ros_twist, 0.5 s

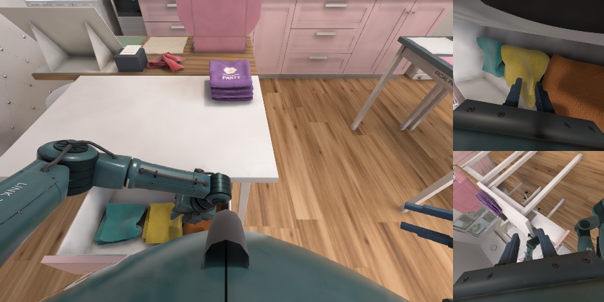R 284 -405 864, 57 70 -43, -61 1 -79, 37. L 355 143 698, 0 60 -80, 0 -80 -60, 27. Base. Head 0 49. Camera 107 -1 1289, 66 0 -75, 0 -100 0

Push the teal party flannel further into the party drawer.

right_twist: {linear: {x: 0.000, y: 0.000, z: 0.000}, angular: {x: 0.00, y: 0.00, z: 0.00}}
right_gripper: {position: 0.037}
left_twist: {linear: {x: -0.002, y: 0.094, z: 0.073}, angular: {x: -0.44, y: 0.00, z: -0.01}}
left_gripper: {position: 0.007}
cmd_vel: {linear: {x: 0.000, y: 0.000}, angular: {z: 0.000}}
head: {pan: 0.00, tilt: 0.00}
